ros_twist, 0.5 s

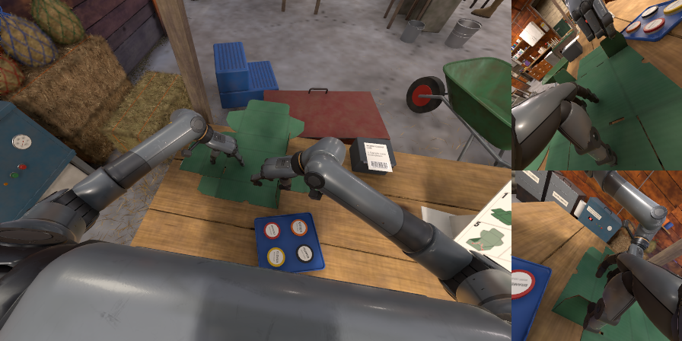R 402 8 74, 1 9 -100, 11 99 9, 32, tips 17 13 110, 27 79 110, 6 44 75, -13 40 67. L 508 174 16, 0 -2 -100, -17 98 -2, 67, tips 17 12 121, 28 -99 125, 6 -44 75, -13 -40 67. Base. Head 9 59. Camera 114 10 635, 51 8 -86, 15 -99 0

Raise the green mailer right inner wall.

right_twist: {linear: {x: 0.078, y: -0.205, z: 0.015}, angular: {x: 0.02, y: -0.02, z: 0.11}}
right_gripper: {position: 0.031}
right_thumb: {thumb_x: 0.000, thumb_y: 0.000, thumb_z: 0.000}
right_index: {index_x: 0.000, index_y: 0.000, index_z: 0.000}
right_middle: {middle_x: 0.000, middle_y: 0.000, middle_z: 0.000}
right_ring: {ring_x: 0.000, ring_y: 0.000, ring_z: 0.000}
left_twist: {linear: {x: 0.000, y: 0.000, z: 0.000}, angular: {x: 0.00, y: 0.00, z: 0.00}}
left_gripper: {position: 0.053}
left_thumb: {thumb_x: 0.000, thumb_y: 0.000, thumb_z: 0.000}
left_index: {index_x: 0.000, index_y: 0.000, index_z: 0.000}
left_middle: {middle_x: 0.000, middle_y: 0.000, middle_z: 0.000}
left_ring: {ring_x: 0.000, ring_y: 0.000, ring_z: 0.000}
cmd_vel: {linear: {x: 0.000, y: 0.000}, angular: {z: 0.000}}
head: {pan: 0.00, tilt: 0.00}
